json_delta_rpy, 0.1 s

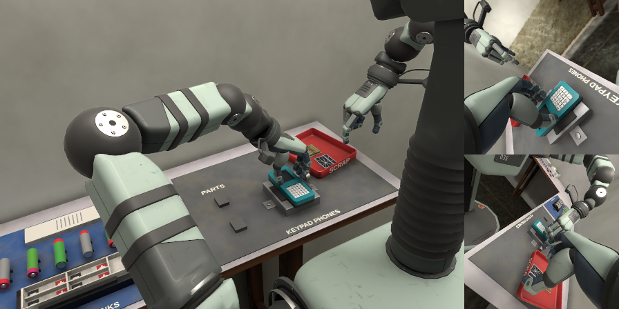R 410 -244 109, -3 0 -100, 1 100 0, 45, tips 13 0 101, 13 78 102, 5 36 62, -8 34 55. L 419 -74 60, -1 1 -100, 1 100 1, 38, tips 13 -13 104, 18 -64 105, 3 -64 105, -11 -64 102. Base. Camera -126 277 569, 76 -31 -57, -43 -90 -8

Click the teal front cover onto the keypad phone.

{"left": {"grip": 0.44, "thumb": {"thumb_x": 0.0, "thumb_y": 8.0, "thumb_z": 1.0}, "index": {"index_x": 0.1, "index_y": -1.8, "index_z": 0.0}, "middle": {"middle_x": 0.0, "middle_y": 2.9, "middle_z": 0.0}, "ring": {"ring_x": 0.0, "ring_y": -1.4, "ring_z": 0.0}}}
